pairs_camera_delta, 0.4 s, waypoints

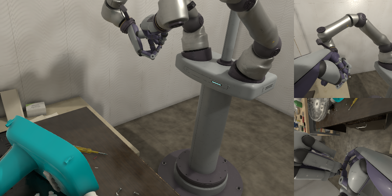R 64 -190 1040, 99 14 -6, -14 99 -3, 0, tips 17 42 113, 24 56 114, 6 32 79, -11 28 71. L 46 -208 1007, 20 47 86, 69 56 -46, 0, tips 17 -43 137, 23 -60 138, 5 -59 138, -11 -28 73. Camera 1340, 5 -87 -49

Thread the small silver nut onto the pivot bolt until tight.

R: position x=+0 y=+0 z=+0 thumb thumb_x=+1 thumb_y=+7 thumb_z=-5 index index_x=+0 index_y=-5 index_z=-2 middle middle_x=+0 middle_y=+0 middle_z=+0 ring ring_x=+0 ring_y=+0 ring_z=+0 | L: position x=+1 y=-1 z=+0 rotation rx=+0.3 ry=+0.9 rz=+0.5 grip=-1 thumb thumb_x=+0 thumb_y=-6 thumb_z=-2 index index_x=+0 index_y=+4 index_z=-1 middle middle_x=+0 middle_y=+3 middle_z=-1 ring ring_x=+0 ring_y=+0 ring_z=+0
